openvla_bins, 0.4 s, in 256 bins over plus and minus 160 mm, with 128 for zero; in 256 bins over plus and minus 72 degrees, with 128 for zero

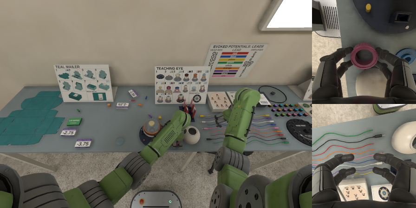R 419 129 757, 0 64 77, -99 -9 8, 40, tips 18 -28 131, 18 28 131, -18 28 131, -18 -28 131. L 127 238 805, 0 64 77, -5 -77 64, 51, tips 19 34 146, 18 -33 146, -18 -33 146, -18 34 146. Base. Head 0 50. Camera 791, 0 -64 -77

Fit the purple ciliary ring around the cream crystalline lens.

128 128 128 128 128 128 82 128 128 128 128 128 128 128 128 128 128 128 128 122 105 103 128 128 128 73 128 128 128 128 128 128 128 128 128 128 128 128 128 128 128 128 128
